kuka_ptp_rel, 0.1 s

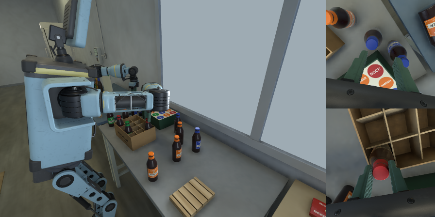R joints 97 21 -96 95 88 -83 73, 439 -62 930, -9 0 -100, -1 100 0, 28. L joints 100 44 -87 85 85 -94 -8, 529 298 995, -5 7 -100, 76 65 1, 47. Torso joints 487. Base. Camera -25 -883 1444, 54 73 -42, 80 -60 -3

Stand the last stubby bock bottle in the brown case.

R: PTP_REL {A1 -0.03, A2 -0.03, A3 -0.03, A4 -0.07, A5 -0.02, A6 0.04, A7 -0.04}
R: GRIP(47.3)
L: PTP_REL {A1 0.01, A2 -0.04, A3 0.00, A4 -0.07, A5 0.00, A6 -0.01, A7 -0.03}
